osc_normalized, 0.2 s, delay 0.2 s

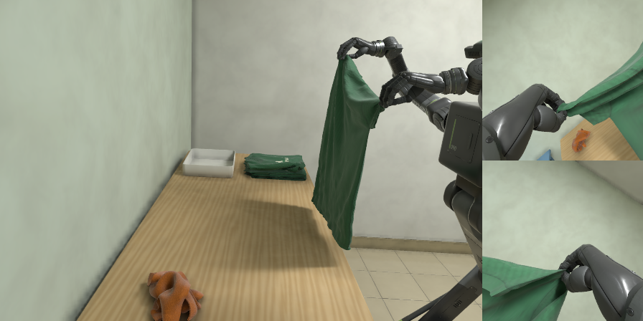R 445 -282 667, 72 20 -67, 64 18 75, 0, tips 9 53 119, 20 53 125, 2 60 127, -12 51 122, -28 52 109. L 430 245 556, 60 -15 -79, -76 20 -62, 0, tips 16 -50 120, 21 -60 126, 4 -57 124, -12 -52 122, -27 -54 109. Base. Camera 787 1249 678, 3 -96 -29, -100 -5 5

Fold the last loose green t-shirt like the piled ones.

[0.005, 0.005, 0.000, 0.000, 0.000, 0.000, 1.00, 0.000, 0.000, 0.000, 0.000, 0.000, 0.000, 0.000, 0.000, 0.000, 0.000, 0.000, 0.000, 0.000, 0.000, 0.000, 0.005, 0.005, -0.002, 0.000, 0.000, 0.000, 1.00, 0.000, 0.000, 0.000, 0.000, 0.000, 0.000, 0.000, 0.000, 0.000, 0.000, 0.000, 0.000, 0.000, 0.000, 0.000, -0.079, -0.093, -0.001]
